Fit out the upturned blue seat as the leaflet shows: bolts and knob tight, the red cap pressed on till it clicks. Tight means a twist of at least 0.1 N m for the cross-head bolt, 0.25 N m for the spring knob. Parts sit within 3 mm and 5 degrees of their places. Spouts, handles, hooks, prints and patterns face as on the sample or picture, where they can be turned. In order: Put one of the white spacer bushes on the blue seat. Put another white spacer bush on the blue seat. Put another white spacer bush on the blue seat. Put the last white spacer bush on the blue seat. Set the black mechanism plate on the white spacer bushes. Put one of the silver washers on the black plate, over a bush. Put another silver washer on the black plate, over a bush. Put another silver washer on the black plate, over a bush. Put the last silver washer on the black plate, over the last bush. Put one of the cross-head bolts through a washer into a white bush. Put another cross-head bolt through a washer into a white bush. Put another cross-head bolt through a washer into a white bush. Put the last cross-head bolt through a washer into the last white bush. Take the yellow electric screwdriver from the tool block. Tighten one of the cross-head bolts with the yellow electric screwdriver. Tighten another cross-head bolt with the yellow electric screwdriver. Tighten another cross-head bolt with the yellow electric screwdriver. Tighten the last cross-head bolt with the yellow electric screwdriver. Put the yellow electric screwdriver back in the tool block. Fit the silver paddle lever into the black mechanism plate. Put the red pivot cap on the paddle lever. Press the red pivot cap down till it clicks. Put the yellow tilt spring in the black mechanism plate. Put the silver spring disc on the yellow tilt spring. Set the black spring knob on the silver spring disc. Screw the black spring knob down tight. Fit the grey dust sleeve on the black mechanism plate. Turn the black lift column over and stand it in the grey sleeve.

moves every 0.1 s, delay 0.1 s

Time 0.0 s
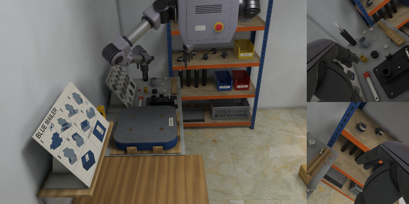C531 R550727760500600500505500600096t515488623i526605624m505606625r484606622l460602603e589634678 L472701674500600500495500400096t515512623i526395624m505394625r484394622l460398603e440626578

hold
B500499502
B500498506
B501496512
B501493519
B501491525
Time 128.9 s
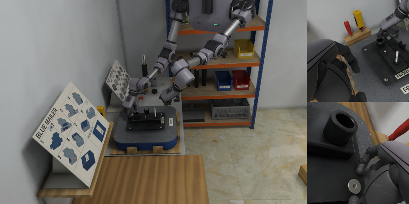C531 R444763641500600500445500416024t516519609i523573609m505543571r489541562l473538557e512686712 L510701576514594530599490488020t516478608i523429610m505457574r489460566l473462560e575645619

R500498500t500505499i499494499m500500499r500501499l500500499
R500493500m500500497r500500497
R500485500t500503499i500496499m500500497r500500497l500500497
R500477500t500502500m500500497r500500497l500500498
R500474500t500499501i500502501m500500503r500500503l500500503
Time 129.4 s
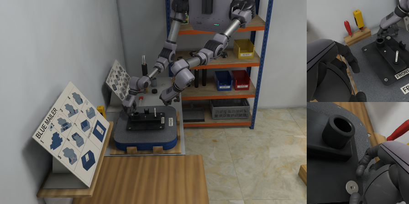C531 R444761641500600500445500416017t516524608i523568609m505543571r489540563l473538557e513686713 L510701576514594530599490488020t516478608i523429610m505457574r489460566l473462560e575645619

R500475500i500502501m500500504r500500504
R500482500
R500492500l500500501
hold
hold
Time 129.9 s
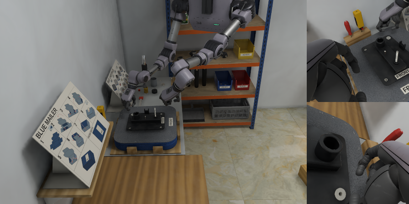C531 R444749641500600500445500417018t516524609i523569609m505543574r489540566l473538559e514687717 L510701576514594530599490488020t516478608i523429610m505457574r489460566l473462560e575644619

B499500499
B497500494
B493501484
B488501472
B482502461
B477503450
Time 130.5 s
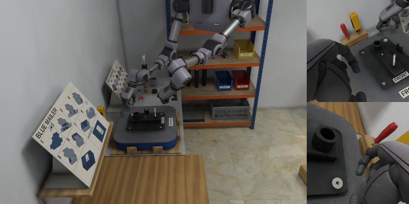C531 R443749649500600500441500419018t516523609i523569609m505543574r489540566l473538559e516687722 L506701581515594529598490483020t516478608i523429610m505457574r489460566l473462560e573644622

B474504441
B471504433
B468504428
B466505425
B465506422
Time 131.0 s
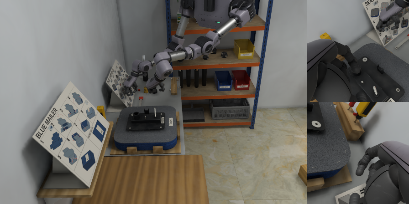C531 R442749689500600500427500432018t516523609i523569609m505543574r489540566l473538559e530687749 L491701610521594526593490464020t516478608i523429610m505457574r489460566l473462560e564644639

B466506422
B466506421
B467505426
B468504429
B472504436
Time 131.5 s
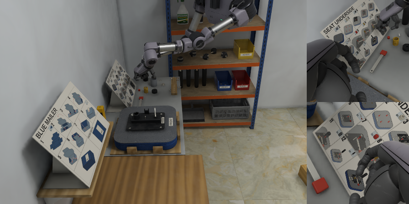C531 R458749751500600500409500458018t516523609i523569609m505543574r489540566l473538559e558687778 L480701660528594518577489437020t516478608i523429610m505457574r489460566l473462560e558644663

B476504444
B480503454
B484502463
B489501475
B494500487
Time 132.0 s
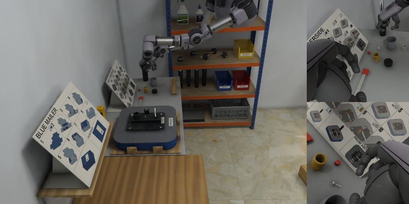C531 R478749786500600500403500477018t516523609i523569609m505543574r489540566l473538559e581687792 L482701693531594512563489423020t516478608i523429610m505457574r489460566l473462560e558644679

hold
hold
hold
hold
R500500500
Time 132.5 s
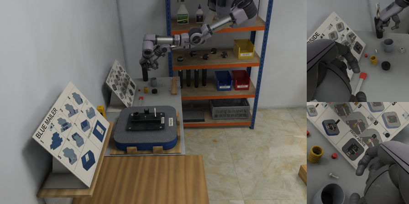C531 R481749789500600500402500479018t516523609i523569609m505543574r489540566l473538559e584687794 L482701696531594512561490422020t516478608i523429610m505457574r489460566l473462560e559645681

hold
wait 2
R505500508t500498500i500502500
R510500517
R516502527
R517505530
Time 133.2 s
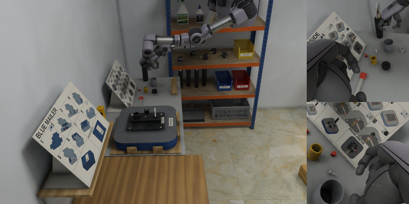C531 R483749792500600500402500479020t516522609i523571609m505543574r489540566l473538559e586688797 L482701696531594512561490422020t516478608i523429610m505457574r489460566l473462560e559644681

R517517530
R515529527
R513536521
R510536517
R508532513
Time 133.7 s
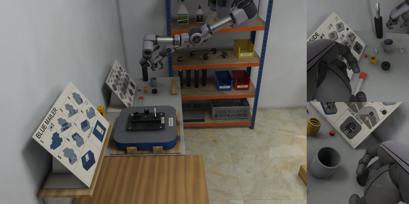C531 R491758806500600500402500479021t516522609i523571609m505543574r489540566l473538559e592687806 L482701696531594512561490422020t516478608i523429610m505457574r489460566l473462560e559645681

R506525510
R505519507
R503512505
R501506502
hold
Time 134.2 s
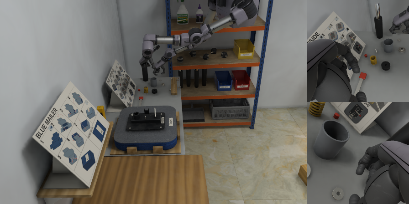C531 R495773811500600500402500479021t516522609i523571609m505543574r489540566l473538559e589687806 L482701696531594512561490422020t516478608i523429610m505457574r489460566l473462560e559645681

R500500500
hold
R500501500t500501500
R501506499i500499500
R501511497
R502518496
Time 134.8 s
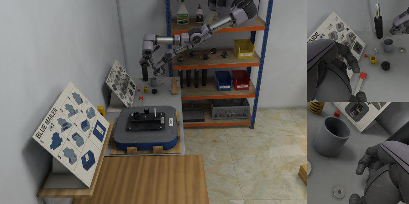C531 R495775811500600500402500479020t516522609i523571609m505543574r489540566l473538559e588687806 L482701696531594512561490422020t516478608i523429610m505457574r489460566l473462560e559645681

R501522495
R500522497
R500519499
R500514500
R500508500
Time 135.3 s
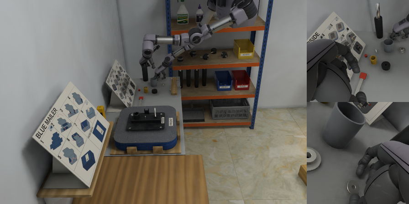C531 R495785810500600500402500479019t516523609i523570609m505543574r489540566l473538559e578684801 L482701696531594512561490422020t516478608i523429610m505457574r489460566l473462560e559645681

R500503500
hold
hold
Rt500502500i500497500
Rt500504500i500495500
R500501500
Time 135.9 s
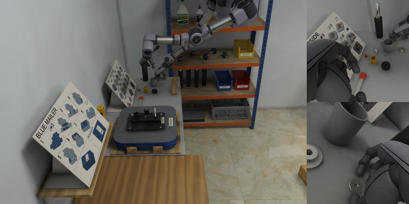C531 R495787810500600500402500479018t516523608i523570609m505543574r489540566l473538559e575683800 L482701696531594512561490422020t516478608i523429610m505457574r489460566l473462560e559645681

Ri500495500
Ri500496500
R501501500t500502500i500496500
Rt500502500i500496500
Rt500503500i500496500
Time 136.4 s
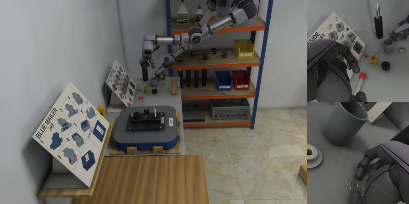C531 R495787810500600500402500479011t516527608i522562609m505543574r489540566l473538559e575682800 L482701696531594512561490422020t516478608i523429610m505457574r489460566l473462560e559644681

Rt500504501i500496501
Rt500501500i500499500
Rt500503499i500498498m500500498r500500498l500500498
R501501500i500497497m500500497r500500497
Rt500505499i500495498m500500497l500500497
Rm500500497r500500497
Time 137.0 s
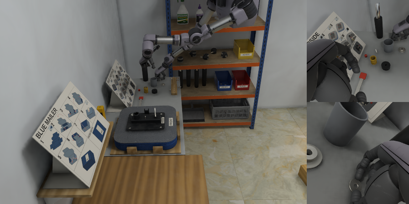C531 R495787810500600500402500479008t516528608i522560609m505543573r489540565l473538558e575682800 L482701696531594512561490422020t516478608i523429610m505457574r489460566l473462560e559645681

Rm500500497r500500497l500500498
Rm500500497l500500498
Rm500500497r500500497l500500498
R501497500
R501491500m500500497r500501498l500501498
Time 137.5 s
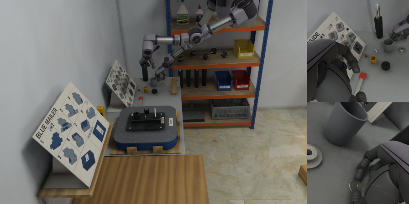C531 R495787810500600500402500479008t516528608i522560609m505544568r489540560l473538555e575682800 L482701696531594512561490422020t516478608i523429610m505457574r489460566l473462560e559645681

R500482499
R498473497
R496464492500501500500t501505498m500501499r500501499l500501499
R493458486500503500500
R491454481499504500500
